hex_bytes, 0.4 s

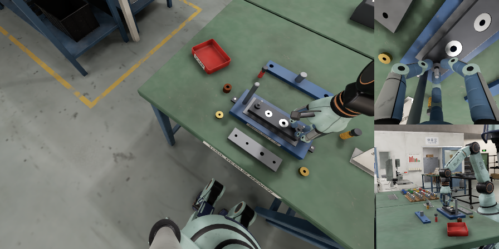R 357 473 169, 0 100 -1, 43 0 90, 16, tips 0 -16 146, 15 8 146, -14 8 146. Base. Camera 534, 0 93 36, 100 0 0

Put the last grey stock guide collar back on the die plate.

7FF800831800800800DDF80079C81E88D84E83478284C82D800800800
